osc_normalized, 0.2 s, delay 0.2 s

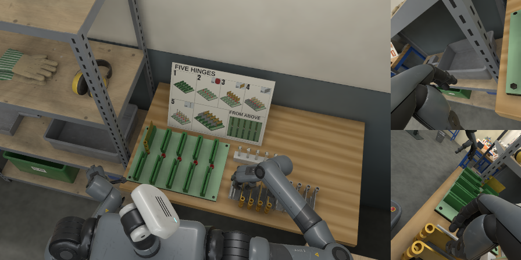R 405 -254 100, 0 0 -100, 15 99 0, 14, tips 16 32 123, 25 62 124, 6 62 125, -13 41 66. L 385 294 56, 0 0 -100, -82 -57 0, 96, tips 17 13 122, 29 -106 123, 6 -107 125, -18 -107 121. Base. Camera -193 -179 1537, 50 8 -86, 11 -99 -3

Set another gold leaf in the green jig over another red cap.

[-0.002, -0.001, -0.033, 0.001, 0.001, -0.013, 0.71, 0.000, 0.000, 0.000, 0.000, 0.000, 0.000, 0.000, 0.000, 0.000, 0.000, 0.000, 0.000, 0.000, 0.000, 0.000, 0.000, 0.000, 0.000, -1.00, 0.000, 0.000, 0.000, 0.000, 0.000, 0.000, 0.000, 0.000, 0.000, 0.000, 0.000, 0.000, 0.000, 0.000, 0.000]
